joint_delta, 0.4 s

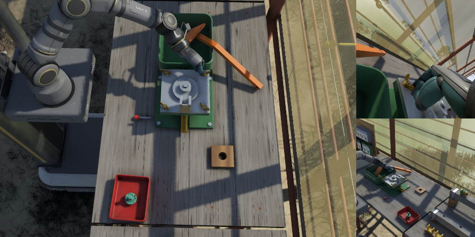R joints -45 41 -28 93 -56 43 111, 592 68 115, 23 -23 -94, 67 -67 33, 0, tips 18 37 68, 14 46 106, 5 36 63. Torso joints 524. Base. Camera 532 -585 1224, -1 39 -92, 100 2 0

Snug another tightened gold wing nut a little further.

R499512510477512515492500t500499500i501494498m500500500 B500500500
